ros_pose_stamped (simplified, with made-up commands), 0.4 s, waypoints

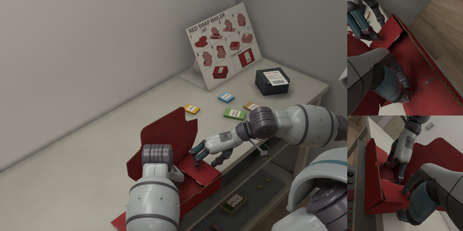R 641 -70 78, 38 9 -92, 52 80 29, 37, tips 22 25 153, 30 88 155, 6 78 149. L 671 125 31, 29 26 -92, -4 96 26, 61, tips 18 -33 155, 29 -51 145, 7 -177 138. Base. Camera -89 835 1154, 56 -57 -60, -71 -70 0
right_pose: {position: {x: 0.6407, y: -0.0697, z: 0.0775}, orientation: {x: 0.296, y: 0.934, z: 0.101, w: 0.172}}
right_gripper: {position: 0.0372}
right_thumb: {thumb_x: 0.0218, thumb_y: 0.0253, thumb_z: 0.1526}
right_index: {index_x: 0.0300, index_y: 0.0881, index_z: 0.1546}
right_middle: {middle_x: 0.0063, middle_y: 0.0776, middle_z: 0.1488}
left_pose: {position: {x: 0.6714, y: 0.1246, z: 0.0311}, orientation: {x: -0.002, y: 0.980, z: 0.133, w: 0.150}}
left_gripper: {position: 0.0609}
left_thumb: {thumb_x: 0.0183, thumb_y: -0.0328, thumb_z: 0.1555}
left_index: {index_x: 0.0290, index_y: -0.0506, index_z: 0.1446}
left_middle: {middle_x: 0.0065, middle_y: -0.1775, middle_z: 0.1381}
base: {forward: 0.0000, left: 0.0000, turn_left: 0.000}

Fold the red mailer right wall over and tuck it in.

right_pose: {position: {x: 0.6441, y: -0.0716, z: 0.0733}, orientation: {x: 0.306, y: 0.930, z: 0.104, w: 0.174}}
right_gripper: {position: 0.0318}
right_thumb: {thumb_x: 0.0218, thumb_y: 0.0303, thumb_z: 0.1526}
right_index: {index_x: 0.0300, index_y: 0.0821, index_z: 0.1534}
right_middle: {middle_x: 0.0061, middle_y: 0.0825, middle_z: 0.1537}
left_pose: {position: {x: 0.6728, y: 0.1231, z: 0.0291}, orientation: {x: 0.002, y: 0.977, z: 0.158, w: 0.146}}
left_gripper: {position: 0.0478}
left_thumb: {thumb_x: 0.0191, thumb_y: -0.0457, thumb_z: 0.1535}
left_index: {index_x: 0.0291, index_y: -0.0423, index_z: 0.1391}
left_middle: {middle_x: 0.0063, middle_y: -0.1849, middle_z: 0.1281}
base: {forward: -0.0001, left: -0.0002, turn_left: 0.000}
